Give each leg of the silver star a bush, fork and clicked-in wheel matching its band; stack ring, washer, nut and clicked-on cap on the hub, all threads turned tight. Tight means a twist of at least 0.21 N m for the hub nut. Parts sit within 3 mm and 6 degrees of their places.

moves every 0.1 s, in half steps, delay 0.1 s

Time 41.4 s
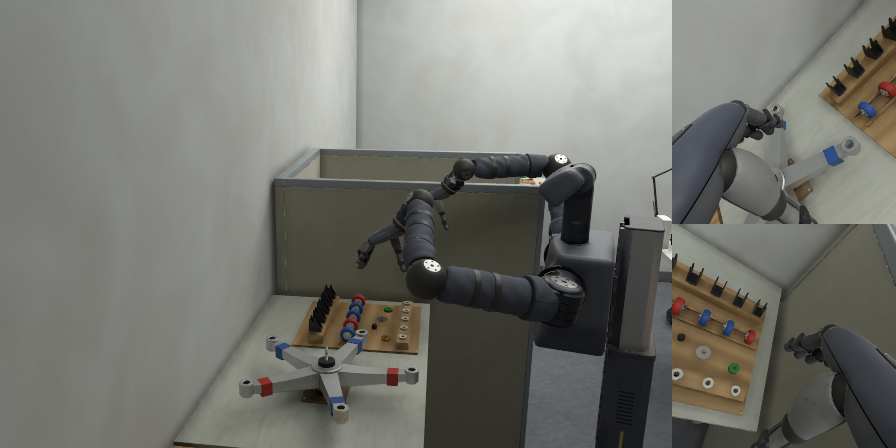C515 R578648790500600500407500537096t515488623i521606624m504606625r487607622l472604602e681598789 L533651694500600500593500463096t515512623i521394624m504394625r487393622l472396602e551631608

hold
Rm500498500
Ri498500500m500481499r500489501l500498501
Ri496500500m500456485r500458494l502476507
Ri495500500m502445462r502437467l506446496
Rm502460457r503450448l507440468
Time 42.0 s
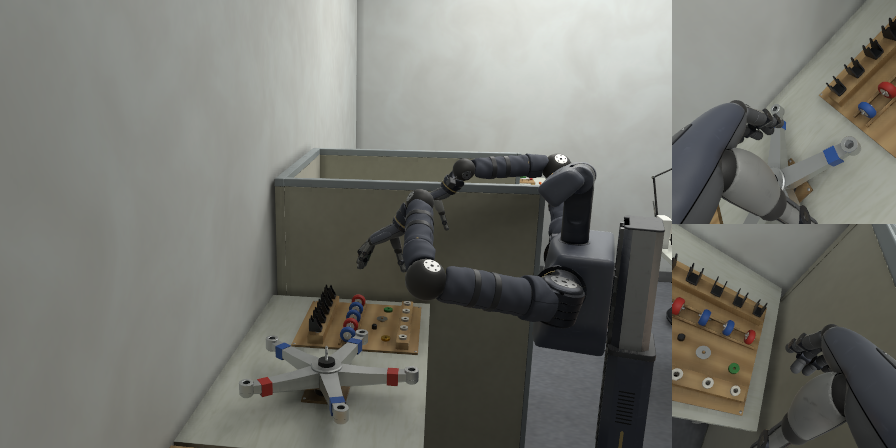C515 R578648790500600500407500537080t515488623i517606624m504560608r488561613l474576609e681598789 L533651694500600500593500463096t515512623i521394624m504394625r487393622l472396602e551631608

Ri498500500m502483470l505463455
Rr501497480l501490465
Rm500499494l500500486
Rt500501500i500499500m500500495r500501495l500501494
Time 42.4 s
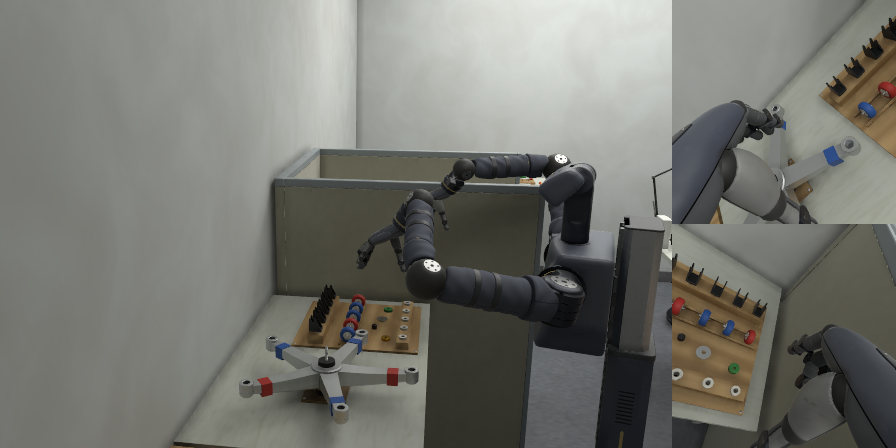C515 R578648790500600500407500537071t515488623i515605624m506543579r490539570l478539564e681598789 L533651694500600500593500463096t515512623i521394624m504394625r487393622l472396602e551631608

R500498500t500509501i500491501
R500496500t500514501i500488501
Rt500514499i500485495
Rt500512493i500486489
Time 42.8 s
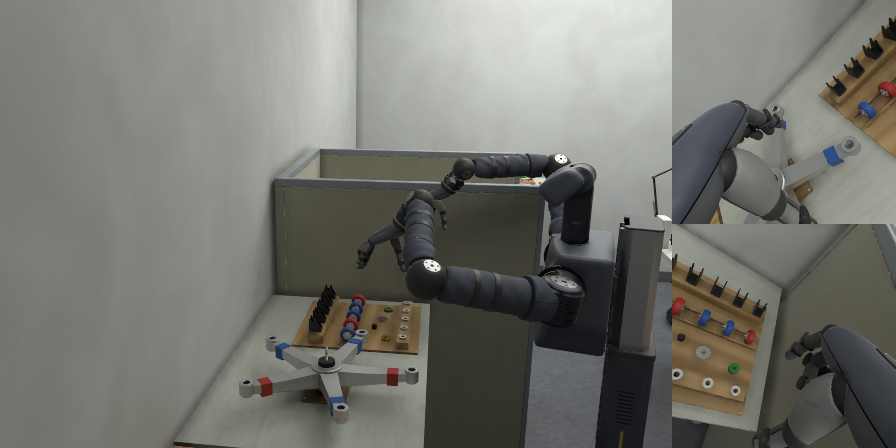C515 R578647790500600500407500537055t515499624i515594625m506543574r490540566l478539560e681598789 L533651694500600500593500463096t515512623i521394624m504394625r487393622l472396602e551631608

Rt500513485i500486483
Rt501510485i501489488
Rt501511489i501490494
Rt500505497i500498500
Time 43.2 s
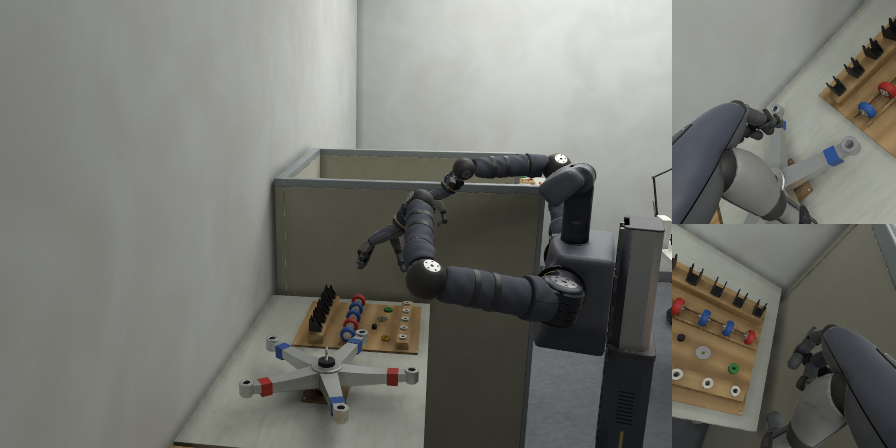C515 R578647790500600500407500537030t516515609i516576608m506543574r490540566l478539560e681598789 L533651694500600500593500463096t515512623i521394624m504394625r487393622l472396602e551631608

R500498500t499500499i500498500 L500498500
R500490500t500504499i500498499e500490500 L500490500e500490500
R500480500t501513496i502486495m500500498r500500498l500500498e500480500 L500480500e500480500
R501468498t501502499i500499500m501500500r499500500l501500500e500468500 L501468498e500468500
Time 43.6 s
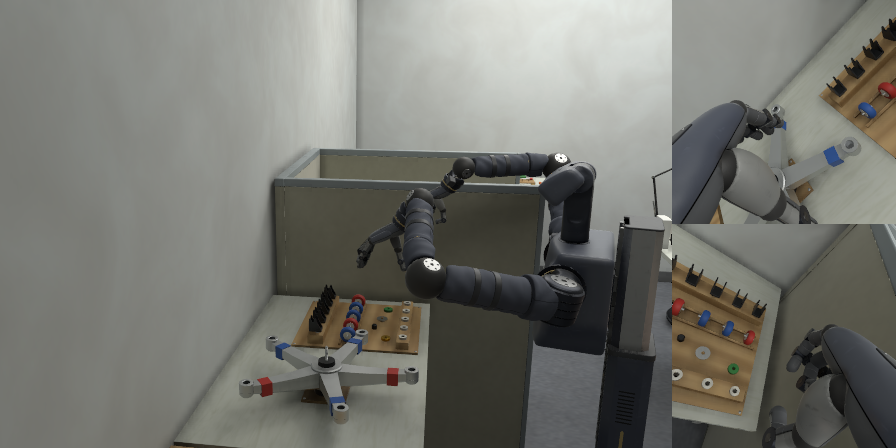C515 R578646790500600500407500537022t516520607i517571607m506543574r490540566l478539560e681598789 L533650694500600500593500463096t515512623i521394624m504394625r487393622l472396602e551630609

R501460498t501503499i501496499m500500499r500500499l501500500e500460500 L501460498e500460500
R501450498t500497501i499506502m500500501r500500501l500500501e501454498 L501450498e500454500
R500446500e501454498 L500446500e501452503
R500450500t500498501e500456500 L500450500e501454503
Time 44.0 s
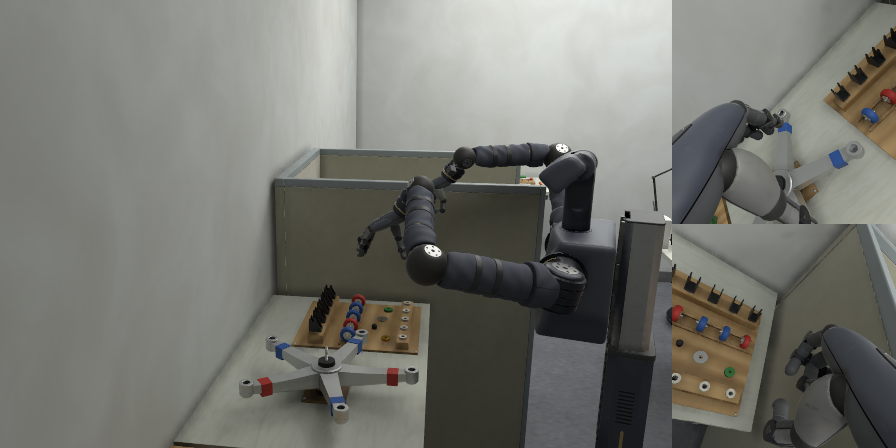C515 R578635790500600500407500537017t517524606i517570607m506543574r490540566l479539560e681587789 L533639694500600500593500463096t515512623i521394624m504394625r487393622l472396602e551619609

R500454500e500456500 L500454500e500454500
R500456500e500456500 L500456500e500456500
R500458500e500458500 L500460500e500458500
R501460498e500458500 L500460500e500460500
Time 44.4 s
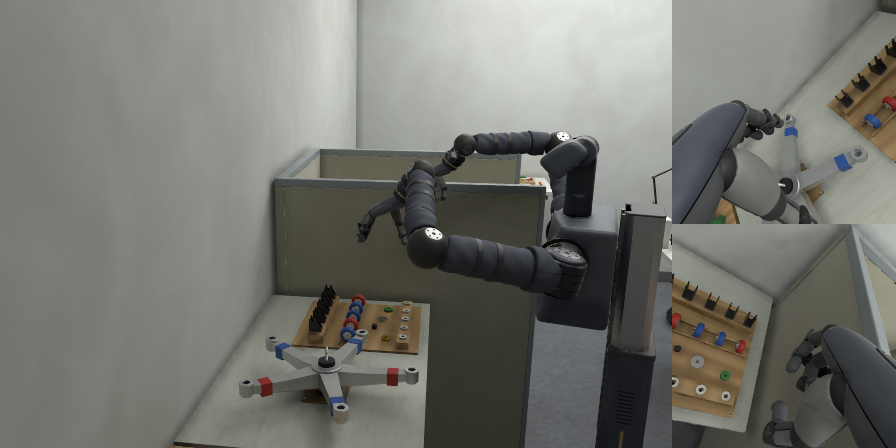C515 R578625790500600500407500537019t517523606i517571608m506543574r490540566l478539560e681578789 L533629694500600500593500463096t515512623i521394624m504394625r487393622l472396602e551610609

R501458498e500458500 L500458500e500458500
R500458500e500458500 L500458500e500458500
R500458500e500458500 L501458498e500458500
R500458500e500458500 L501456498e500458500
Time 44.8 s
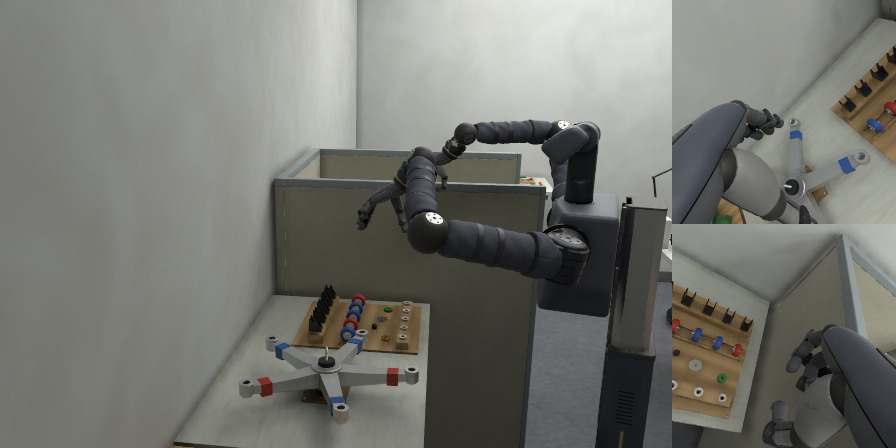C515 R578618790500600500407500537019t517523606i517571608m506543574r490540566l478539560e681571789 L533622694500600500593500463096t515512623i521394624m504394625r487393622l472396602e551603609

R500458500e500458500 L500456500e500458500
R500458500e500458500 L500458500e500458500
R502460501e500458500 L500462500e500460500
R500460500e500458500 L500460500e500460500
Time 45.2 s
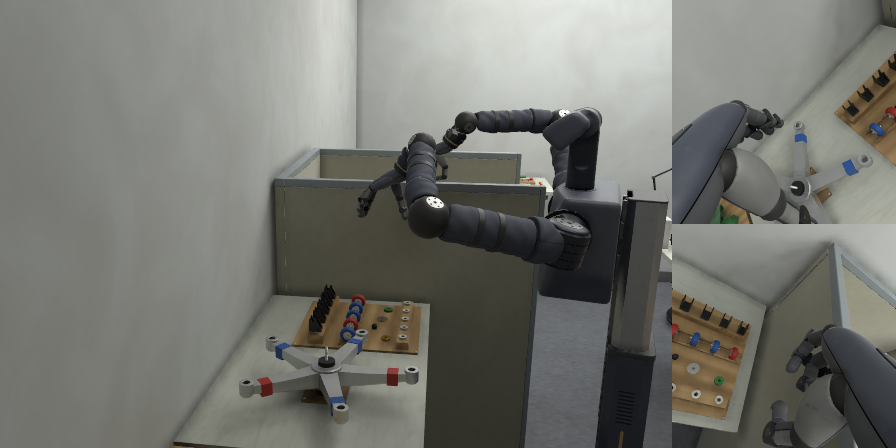C515 R578609790500600500407500537019t517523606i517571608m506543574r490540566l478539560e681562789 L533612694500600500593500463096t515512623i521394624m504394625r487393622l472396602e551594609

R500458500e500460500 L500460500e500458500
R500460500e500460500 L500460500e500458500
R501462498e502460501 L501462498e500460500
R501466498e501460503 L501466498e499464497
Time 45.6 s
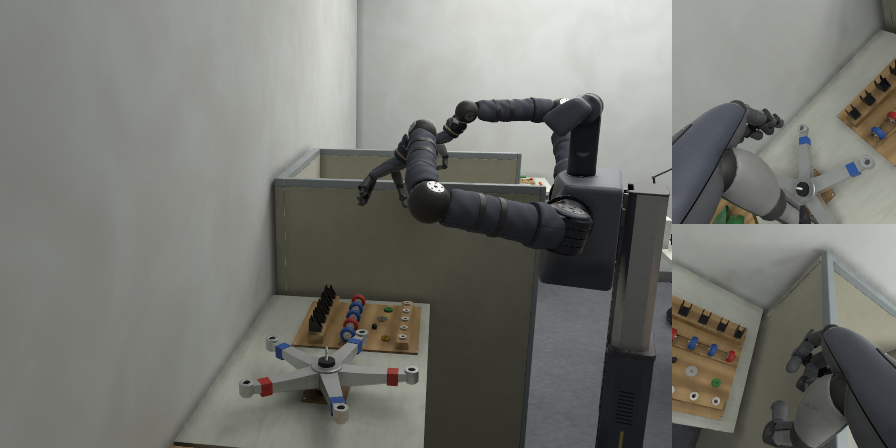C515 R578600790500600500407500537019t517523606i517571608m506543574r490540566l478539560e681554789 L533604694500600500593500463096t515512623i521394624m504394625r487393622l472396602e551585609

R500476500e501466503 L500476500e499470497
R500488500 L500488500
hold
hold
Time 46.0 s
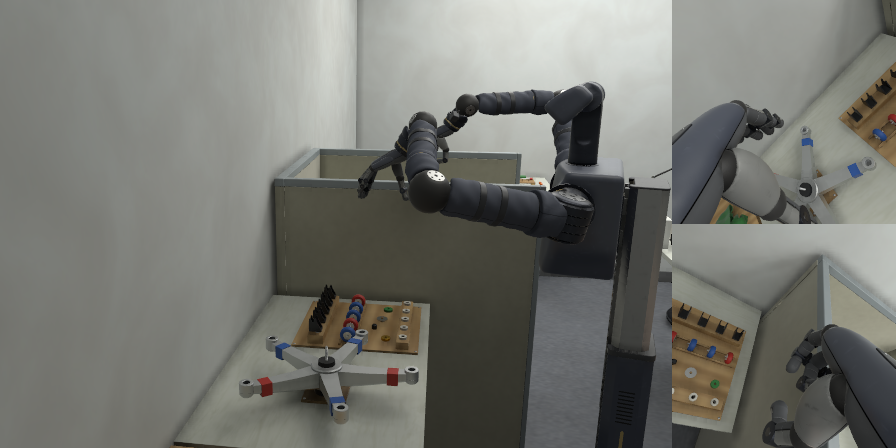C515 R578596790500600500407500537019t517523606i517571608m506543574r490540566l478539560e681547789 L533600694500600500593500463096t515512623i521394624m504394625r487393622l472396602e551580608

hold
hold
hold
B500500503
B499500509
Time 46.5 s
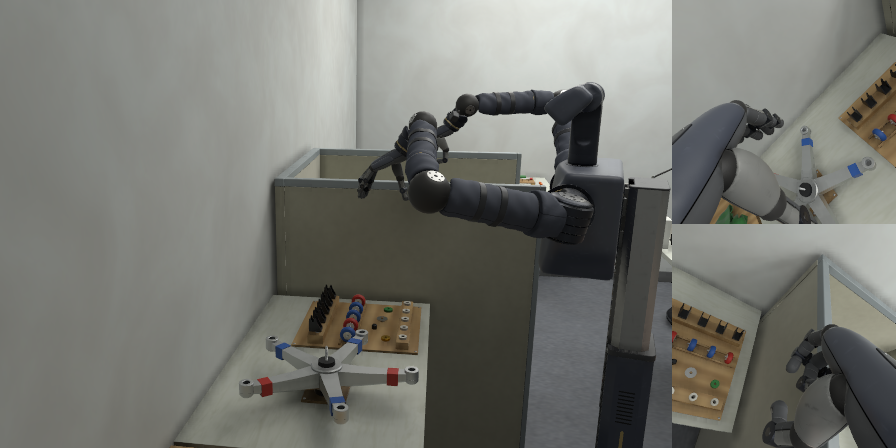C515 R578596790500600500407500537019t517523606i517571608m506543574r490540566l478539560e681547789 L533600694500600500593500463096t515512623i521394624m504394625r487393622l472396602e551580608

B497500519
B496500529
R500498496 B495500538
L501498494 B494500547
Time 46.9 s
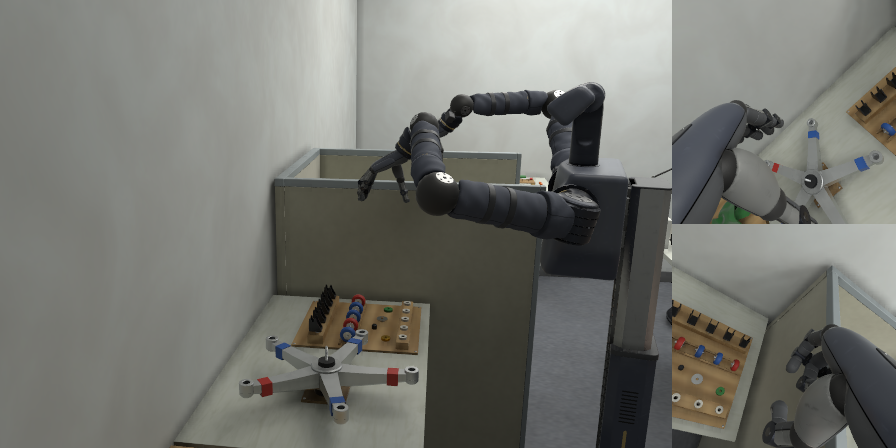C515 R570596782500600500405500530019t517523606i517571608m506543574r490540566l478539560e673547789 L532600683500600500595500470096t515512623i521394624m504394625r487393622l472396602e557580599

B493500554
R499498497 B492500561
B491499567
L501498498 B490499573
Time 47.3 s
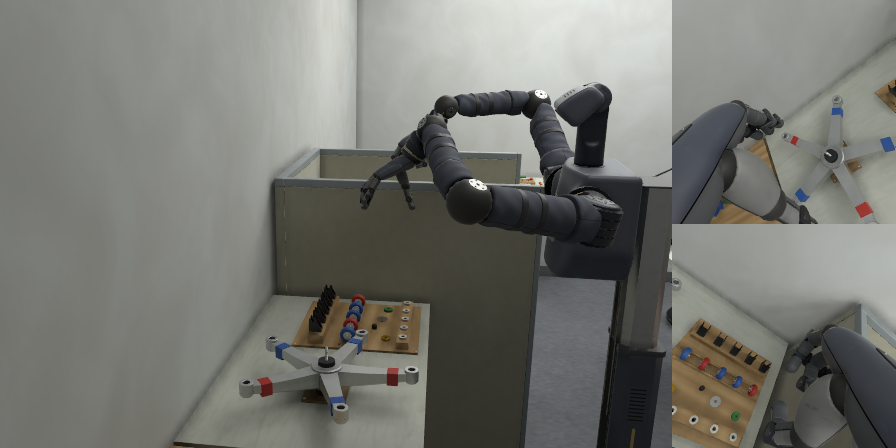C515 R554596762500600500401500513019t517523606i517571608m506543574r490540566l478539560e654547787 L534600657500600500599500487096t515512623i521394624m504394625r487393622l472396602e574580579

B490499577
R501500498 B490499580
L501500498 B490499583
R500500500 B489499583
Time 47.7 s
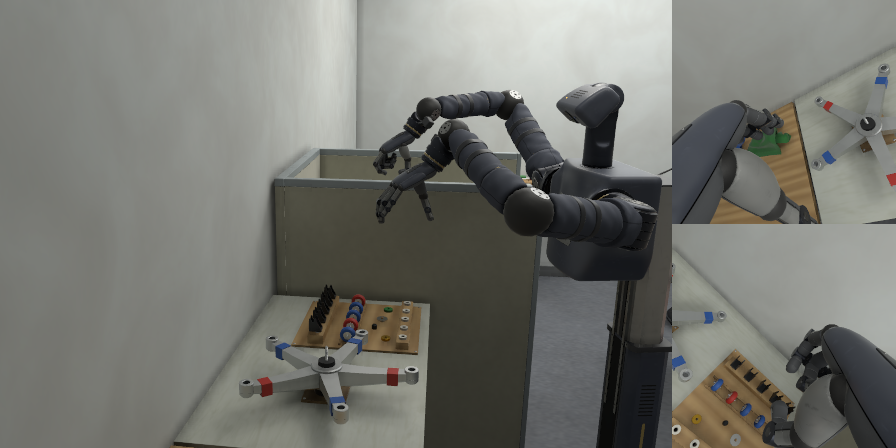C515 R540596735500600500400500492019t517523606i517571608m506543574r490540566l478539560e636547781 L543600629500600500600500508096t515512623i521394624m504394625r487393622l472396602e593580563

B489499583
B489499582
B489499580
B490499576
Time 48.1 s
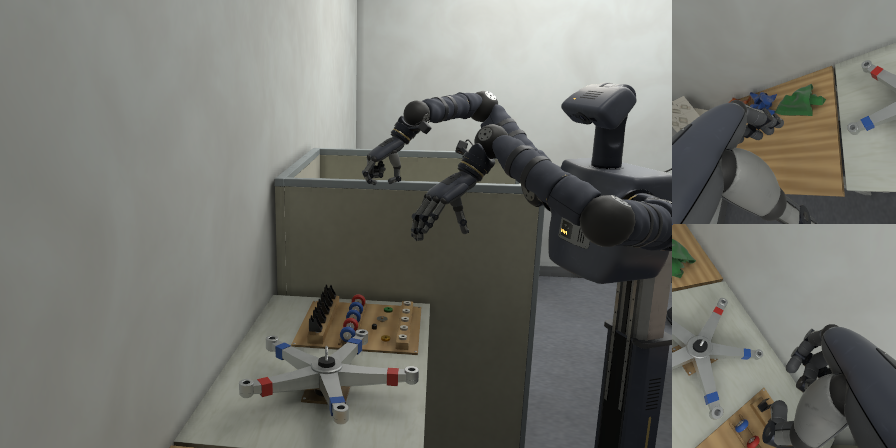C515 R531596701500600500405500468019t517523606i517571608m506543574r490540566l478539560e613547769 L560600598500600500595500532096t515512623i521394624m504394625r487393622l472396602e625580546

B491499571
B492499566
B492499560
B493499553
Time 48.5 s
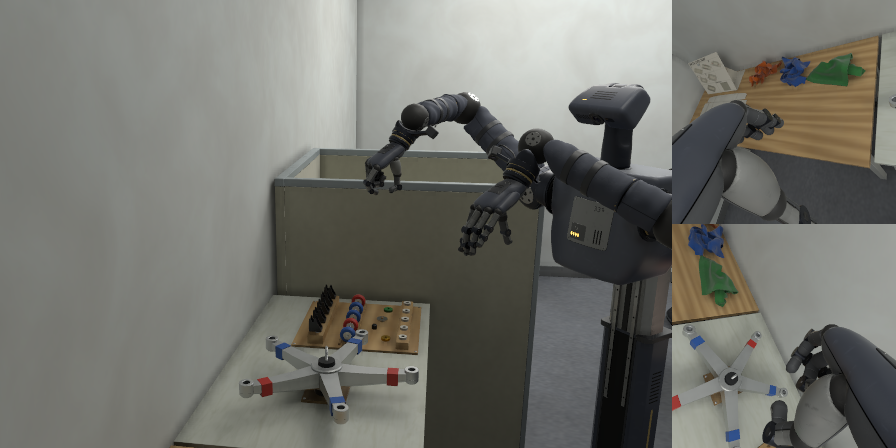C515 R531596667500600500415500448019t517523606i517571608m506543574r490540566l478539560e593547750 L582600574500600500585500553096t515512623i521394624m504394625r487393622l472396602e662580538

B494499544
L498498504 B495500535
R498500504 B497500527
B498500518
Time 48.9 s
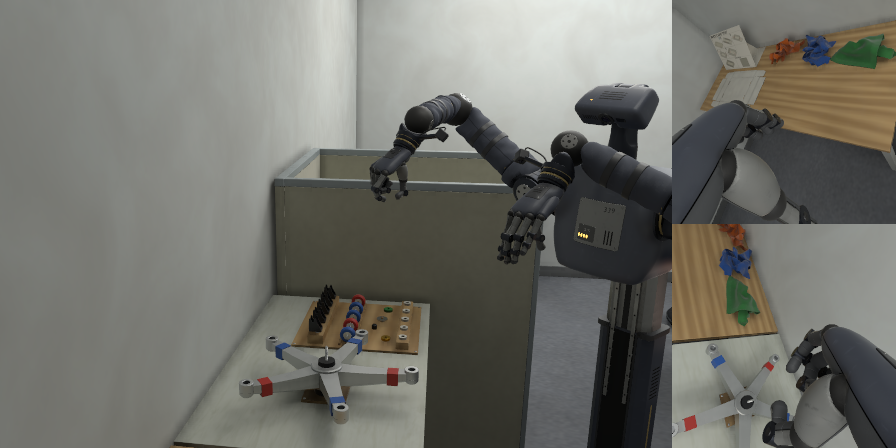C515 R534596653500600500421500439019t517523606i517571608m506543574r490540566l478539560e587547742 L594600565500600500579500561096t515512623i521394624m504394625r487393622l472396602e675580538

R498500505 L497500503 B499500509
B505500500
B515500492
R496502498 L496502498 B528499486
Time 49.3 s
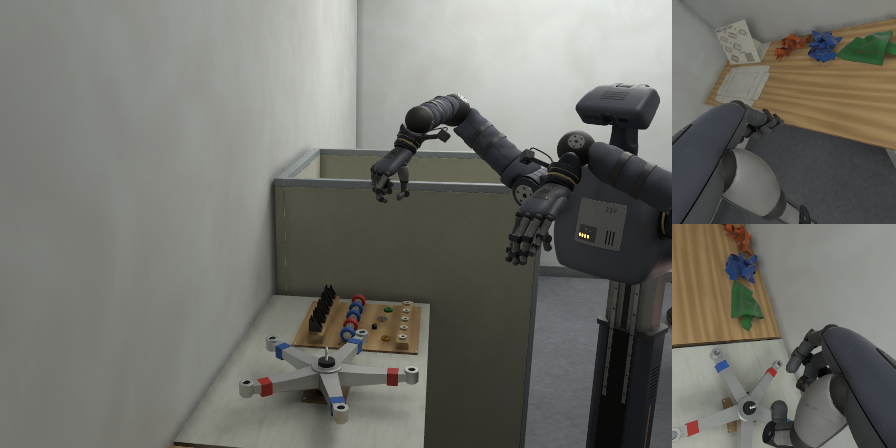C515 R534595650500600500422500438019t517523606i517571608m506543574r490540566l478539560e585547739 L595599563500600500578500563096t515512623i521394624m504394625r487393622l472396602e679579537

B540499481
B550499478
B558499475
R496502498 L496502498 B563498471
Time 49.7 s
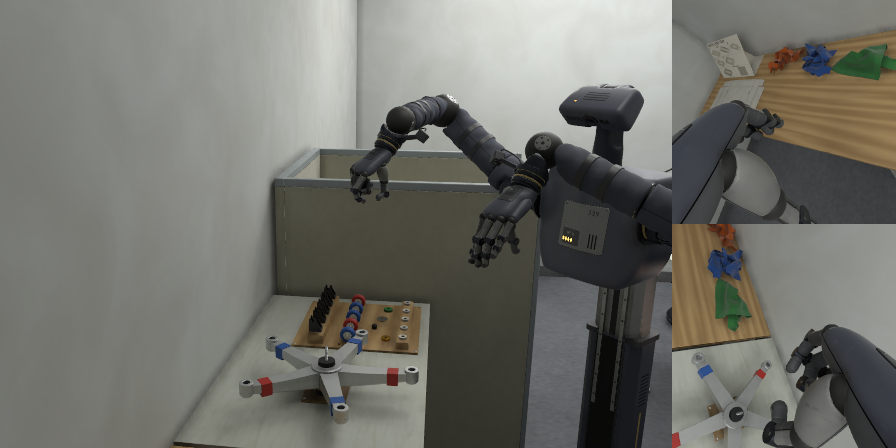C515 R515596648500600500417500443019t517523606i517571608m506543574r490540566l478539560e573547734 L570600557500600500582500557096t515512623i521394624m504394625r487393622l472396602e651580525

B565498468
B564498469
B561498471
B556498473
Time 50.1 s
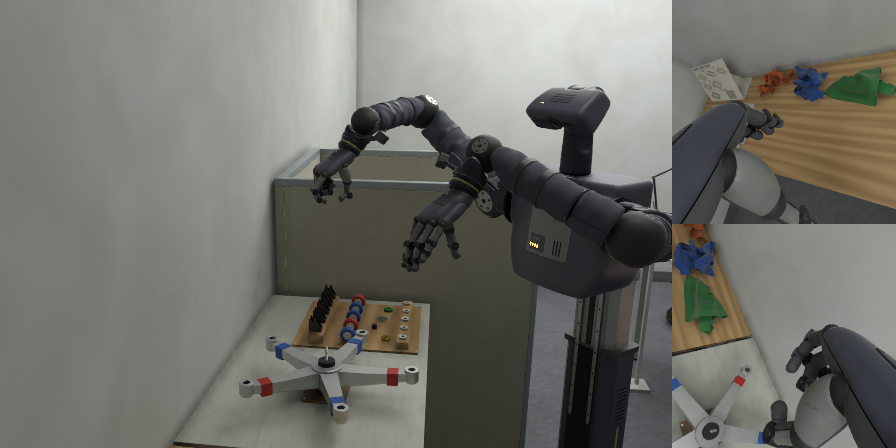C515 R492596649500600500413500451019t517523606i517571608m506543574r490540566l478539560e558547728 L538600553500600500587500549096t515512623i521394624m504394625r487393622l472396602e616580513

B548499478
B537499484
R508496501 L508496501 B525499488
B512500493
